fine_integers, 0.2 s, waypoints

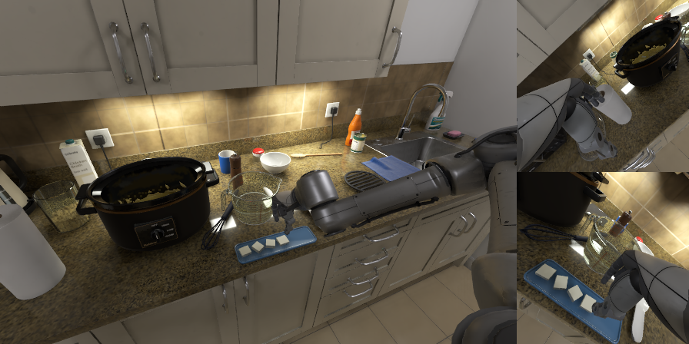R 573 -294 994, 1 0 -100, 100 3 1, 26, tips 14 21 134, 16 80 135, 7 47 80, -11 44 72. L 551 400 1232, 0 0 -100, -98 19 0, 89, tips 10 1 134, 25 -103 135, 7 -104 135, -11 -104 131. Base. Camera 137 -35 1498, 78 -33 -53, -38 -92 0
57318,-29355,99412,21801,22576,65,2631,1372,2099,13398,1647,8006,13482,670,4694,8044,-1081,4351,7160,55117,39951,123173,-19964,24250,-16,8879,1011,138,13357,2514,-10340,13504,666,-10383,13508,-1125,-10429,13141,0,0,0

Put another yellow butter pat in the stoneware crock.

56807,-30176,96894,21960,22398,32,2645,1380,2146,13398,1649,7955,13508,691,4700,7969,-1081,4351,7170,55163,40003,123134,-19971,24243,33,8861,997,126,13356,2480,-10340,13530,665,-10411,13493,-1119,-10385,13133,5,-14,-3
